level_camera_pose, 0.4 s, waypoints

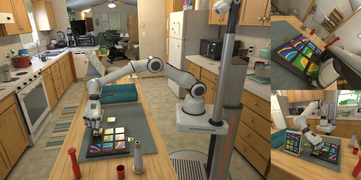R -271 641 895, -8 100 -1, 10 0 -100, 32, tips 21 30 176, 22 102 178, 9 64 89, -14 60 80, -31 59 73. Base. Camera 694, -2 38 92, 100 5 0
R432660474492600499510500400032t500500500i500500500m500500500r500500500l500500500 B500500500

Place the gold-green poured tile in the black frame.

R432661474492600499510500401017t501512498i501489497l501500500
